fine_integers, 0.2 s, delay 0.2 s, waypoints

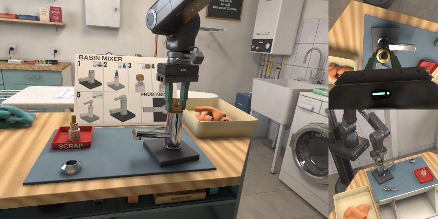R 518 -203 157, -1 0 -100, 40 91 0, 37. Camera 199 318 330, 54 -79 -29, -81 -58 6
51819,-20265,15701,-6475,-30671,0,3714

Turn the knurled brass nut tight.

51821,-20246,15760,-19096,-24851,-46,0
